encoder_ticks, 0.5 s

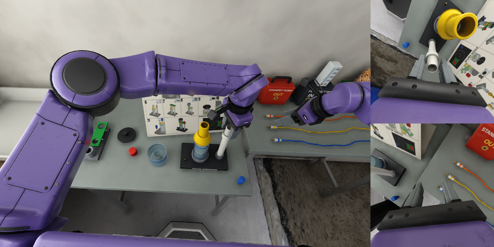R joints 132 79 42 108 87 65 -39, 526 -345 204, 35 31 -88, 68 -73 2, 48. L joints 114 -9 68 74 95 88 158, 450 -131 218, 0 0 -100, 94 35 0, 38. Torso joints 763. Base. Head 3 53. Camera 124 4 690, 59 3 -80, 5 -100 0
3550,2946,2531,3277,3033,2783,1607,48,3344,1949,2823,2887,3128,3054,3848,38,763,0,0,2048,2082,2656

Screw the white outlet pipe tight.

3550,2945,2532,3277,3034,2783,1607,48,3341,1947,2823,2880,3130,3058,3856,17,763,0,0,2048,2083,2656
